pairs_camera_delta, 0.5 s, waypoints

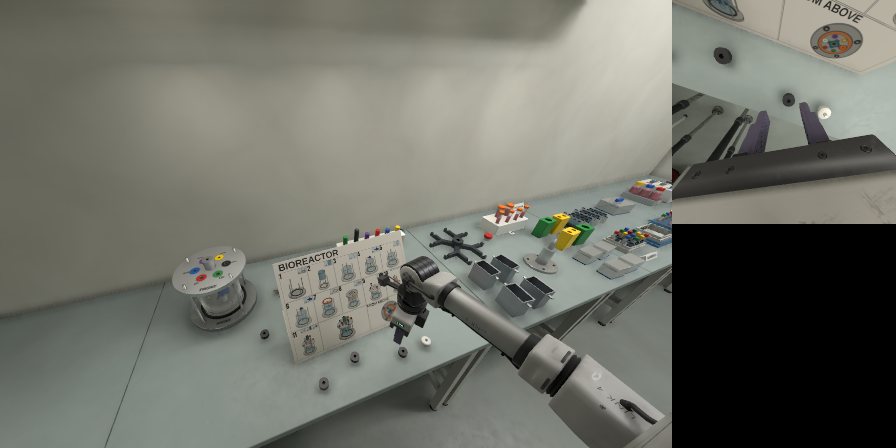R 181 295 615, -1 83 56, 59 -45 67, 43. Base. Camera 699, 0 -83 -56

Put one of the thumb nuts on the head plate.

position x=+17 y=+82 z=+49 rotation rx=+0.0 ry=-1.5 rz=-1.0 | base forward=+0 left=+0 turn_left=+0.0
